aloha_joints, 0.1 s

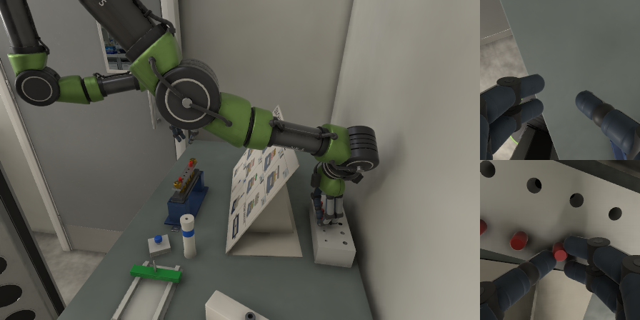R joints 31 31 46 37 -86 74, 574 -447 72, -2 -3 -100, -36 -93 4, 6, tips 0 -12 144, 12 12 146, -12 10 146. L joints -13 -6 104 26 -71 118, 465 109 119, 11 13 -99, 37 -93 -8, 26, tips 0 22 145, 12 -21 147, -12 -21 147. Torso joints 826. Base. Camera 68 -754 533, 53 70 -47, 80 -60 2
[-0.220, -0.111, 1.807, 0.455, -1.246, 2.067, 0.21, 0.000, 0.022, 0.145, 0.012, -0.021, 0.147, -0.012, -0.021, 0.147, 0.544, 0.534, 0.808, 0.651, -1.495, 1.296, 0.04, 0.000, -0.012, 0.144, 0.012, 0.012, 0.146, -0.012, 0.010, 0.146, 0.826, 0.000, 0.000, 0.000]

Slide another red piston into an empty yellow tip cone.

[-0.220, -0.111, 1.808, 0.455, -1.246, 2.067, 0.21, 0.000, 0.022, 0.145, 0.012, -0.021, 0.147, -0.012, -0.022, 0.147, 0.544, 0.534, 0.808, 0.650, -1.495, 1.296, 0.02, 0.000, -0.010, 0.145, 0.012, 0.009, 0.146, -0.012, 0.009, 0.146, 0.826, 0.000, 0.000, 0.000]
